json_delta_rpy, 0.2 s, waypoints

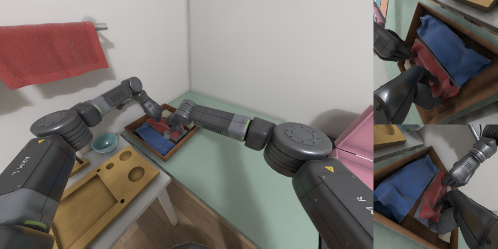R 609 175 813, 27 -13 -95, 46 89 1, 21, tips 15 22 124, 15 72 126, 6 44 74, -10 40 65, -22 40 59. L 689 330 815, 50 17 -85, 39 83 40, 21, tips 15 -22 124, 15 -71 125, 6 -44 74, -10 -40 66, -22 -39 59. Base. Head 12 32. Camera 173 21 1261, 73 17 -66, 20 -98 -3

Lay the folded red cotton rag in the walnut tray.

{"right": {"position": {"x": -0.2, "y": -2.4, "z": 0.6}, "thumb": {"thumb_x": 0.0, "thumb_y": 0.4, "thumb_z": -0.1}, "index": {"index_x": -0.4, "index_y": -0.5, "index_z": -0.3}, "middle": {"middle_x": -0.1, "middle_y": 0.3, "middle_z": 0.3}, "ring": {"ring_x": 0.0, "ring_y": 0.1, "ring_z": 0.8}, "little": {"little_x": 0.0, "little_y": -1.0, "little_z": 0.8}}, "left": {"position": {"x": 1.3, "y": 2.0, "z": 1.5}, "rotation": {"roll": 0.5, "pitch": -0.3, "yaw": 0.0}, "thumb": {"thumb_x": -0.1, "thumb_y": -0.3, "thumb_z": 0.0}, "index": {"index_x": -0.4, "index_y": -0.2, "index_z": 0.3}, "middle": {"middle_x": -0.1, "middle_y": -0.1, "middle_z": 0.4}, "ring": {"ring_x": 0.0, "ring_y": 0.1, "ring_z": -0.4}, "little": {"little_x": 0.7, "little_y": -0.3, "little_z": -0.4}}, "base": {"forward": 0.1, "left": 0.1, "turn_left": 0.0}}
